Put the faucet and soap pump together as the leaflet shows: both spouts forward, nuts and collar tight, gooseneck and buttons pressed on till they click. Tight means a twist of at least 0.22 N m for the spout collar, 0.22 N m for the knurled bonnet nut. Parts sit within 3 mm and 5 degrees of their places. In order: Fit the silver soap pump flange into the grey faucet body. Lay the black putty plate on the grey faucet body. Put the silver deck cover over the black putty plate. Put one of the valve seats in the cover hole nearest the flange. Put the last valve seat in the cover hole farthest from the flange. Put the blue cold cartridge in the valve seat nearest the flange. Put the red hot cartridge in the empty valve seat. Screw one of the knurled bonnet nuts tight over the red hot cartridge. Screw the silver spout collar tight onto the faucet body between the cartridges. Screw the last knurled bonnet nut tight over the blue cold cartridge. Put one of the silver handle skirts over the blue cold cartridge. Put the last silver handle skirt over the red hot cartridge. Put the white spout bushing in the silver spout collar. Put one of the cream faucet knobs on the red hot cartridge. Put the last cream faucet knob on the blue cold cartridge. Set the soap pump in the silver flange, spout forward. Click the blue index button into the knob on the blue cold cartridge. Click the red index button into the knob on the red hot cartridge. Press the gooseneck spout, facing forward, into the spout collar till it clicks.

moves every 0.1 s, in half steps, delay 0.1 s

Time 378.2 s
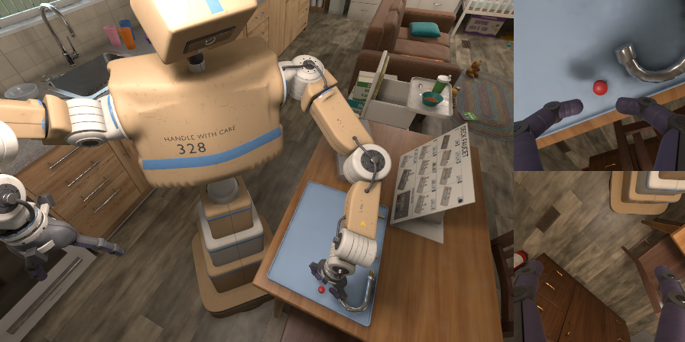C549 R407624296500600500594500535126t500426646i500574647e358546319 L549714312499600501567501426033t500525630i500475631e564615356

hold
hold
hold
hold
L502498504
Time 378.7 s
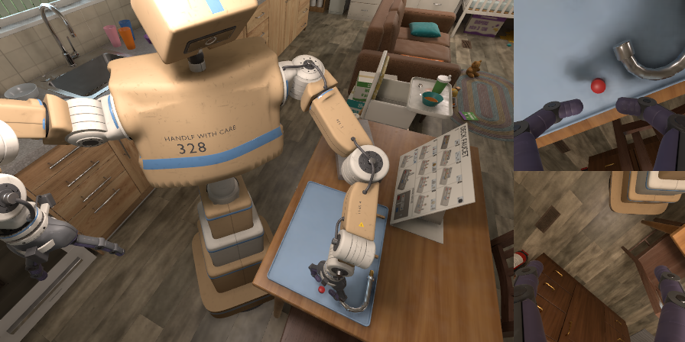C549 R407624296500600500594500535126t500426646i500574647e358546319 L549714311500600500567500426033t500525630i500475631e563616355

L505498506
hold
hold
hold
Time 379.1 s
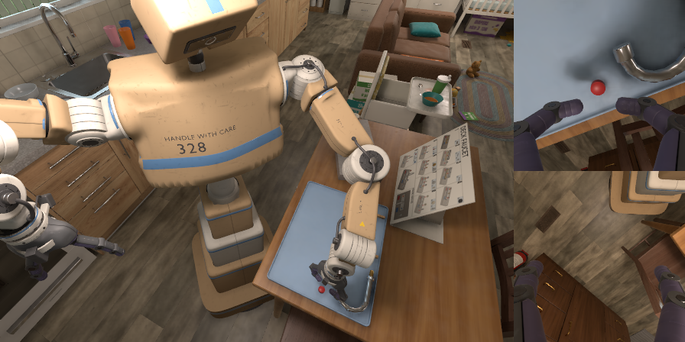C549 R407624296500600500594500535126t500426646i500574647e358546319 L550714312500600500567500426033t500525630i500475631e563616356

L497514504
L495528504
L497532504
L499528503
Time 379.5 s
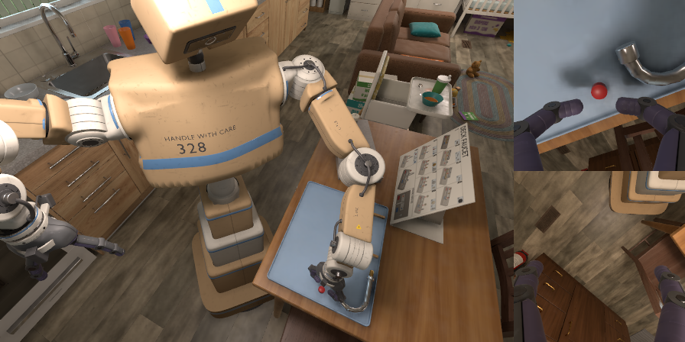C549 R407624296500600500594500535126t500426646i500574647e358546319 L549718312500600500567500426033t500525630i500475631e561618356

L500526504499500498500
L500524504
L499514503
hold
